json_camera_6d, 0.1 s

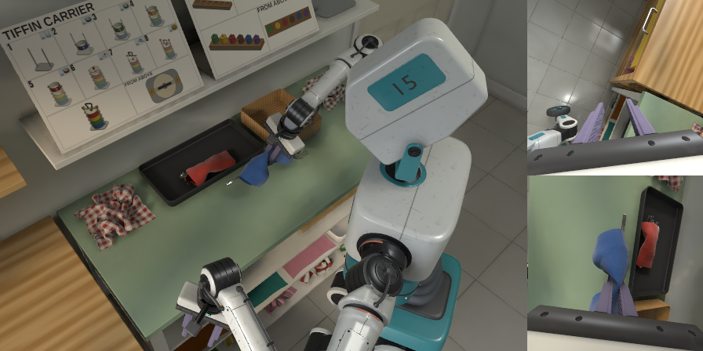R 15 -55 1460, -32 45 84, -58 -79 20, 10. L -146 361 1044, -26 66 70, -93 -37 1, 51. Base. Camera 1942, 0 -67 -74
{"right": {"position": [0.015, -0.055, 1.460], "rotation": [-0.752, 0.419, -0.509, -0.577, -0.791, 0.203], "gripper": 0.010}, "left": {"position": [-0.146, 0.361, 1.044], "rotation": [-0.267, 0.651, -0.711, -0.929, -0.370, 0.010], "gripper": 0.051}, "base": [0.000, 0.000, 0.000]}

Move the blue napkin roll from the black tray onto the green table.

{"right": {"position": [0.040, -0.052, 1.464], "rotation": [-0.754, 0.420, -0.504, -0.585, -0.779, 0.226], "gripper": 0.008}, "left": {"position": [-0.146, 0.361, 1.044], "rotation": [-0.268, 0.651, -0.711, -0.929, -0.371, 0.010], "gripper": 0.051}, "base": [0.000, 0.000, 0.000]}
